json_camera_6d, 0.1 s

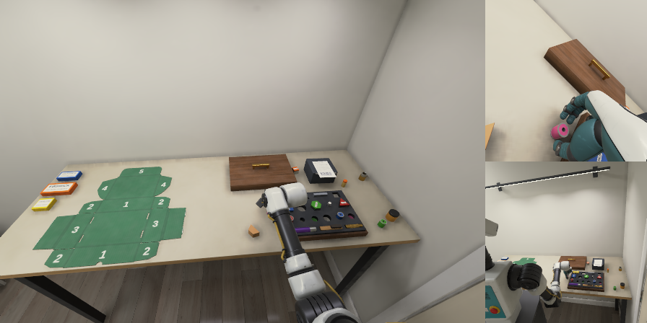R 114 197 823, -1 78 63, -28 -61 74, 35, tips 15 22 125, 24 72 125, 6 72 126, -10 40 66, -21 39 59. Base. Camera 706, 0 -77 -63
{"arm": {"position": [0.114, 0.197, 0.823], "rotation": [-0.959, 0.174, -0.223, -0.283, -0.606, 0.744], "gripper": 0.035, "thumb": [0.015, 0.022, 0.125], "index": [0.024, 0.072, 0.125], "middle": [0.006, 0.072, 0.126], "ring": [-0.010, 0.040, 0.066], "little": [-0.021, 0.039, 0.059]}, "base": [0.000, 0.000, 0.000]}

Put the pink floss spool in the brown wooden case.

{"arm": {"position": [0.114, 0.197, 0.823], "rotation": [-0.959, 0.173, -0.223, -0.282, -0.606, 0.744], "gripper": 0.024, "thumb": [0.015, 0.029, 0.125], "index": [0.024, 0.067, 0.125], "middle": [0.006, 0.066, 0.126], "ring": [-0.010, 0.040, 0.066], "little": [-0.021, 0.039, 0.059]}, "base": [0.000, 0.000, 0.000]}
